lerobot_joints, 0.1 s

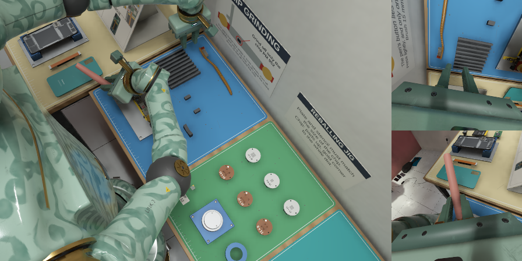R joints 50 -18 -85 51 -102 63 87, 274 270 72, -44 64 -63, 82 57 1, 19. L joints 58 29 -57 68 92 -110 -28, 547 251 102, -1 0 -100, -100 5 1, 27. Torso joints 405. Base. Camera 189 -283 990, 23 29 -93, 84 -55 3
{"right_j1.pos": 50.3, "right_j2.pos": -17.6, "right_j3.pos": -85.2, "right_j4.pos": 50.8, "right_j5.pos": -101.6, "right_j6.pos": 63.1, "right_j7.pos": 87.4, "right_grip.pos": 17, "left_j1.pos": 58.0, "left_j2.pos": 29.0, "left_j3.pos": -56.8, "left_j4.pos": 67.9, "left_j5.pos": 91.7, "left_j6.pos": -109.5, "left_j7.pos": -28.1, "left_grip.pos": 24, "t1.pos": 404.8, "forward.pos": 0.0, "left.pos": 0.0, "turn_left.pos": 0.0}

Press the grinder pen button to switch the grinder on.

{"right_j1.pos": 50.7, "right_j2.pos": -17.9, "right_j3.pos": -85.9, "right_j4.pos": 51.2, "right_j5.pos": -102.6, "right_j6.pos": 62.8, "right_j7.pos": 89.2, "right_grip.pos": 0, "left_j1.pos": 58.0, "left_j2.pos": 29.0, "left_j3.pos": -56.8, "left_j4.pos": 67.9, "left_j5.pos": 91.7, "left_j6.pos": -109.5, "left_j7.pos": -28.1, "left_grip.pos": 24, "t1.pos": 404.8, "forward.pos": 0.0, "left.pos": -0.1, "turn_left.pos": 0.0}
